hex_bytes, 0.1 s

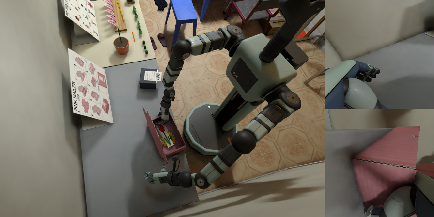R 18 1139 424, -60 78 -20, 35 3 -94, 16, tips 13 20 104, 17 47 106, 3 50 105, -10 50 102. L 5 1004 109, -21 86 47, 92 1 40, 81, tips 12 11 103, 17 -89 104, 3 -90 105, -11 -90 102. Base. Camera 1161, 4 91 41, 100 -4 0

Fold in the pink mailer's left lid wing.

800800800800800800DD08008008008007E27F88007EB8008007EC80082A827832800800800013800800800800800800800800800800800800800800800
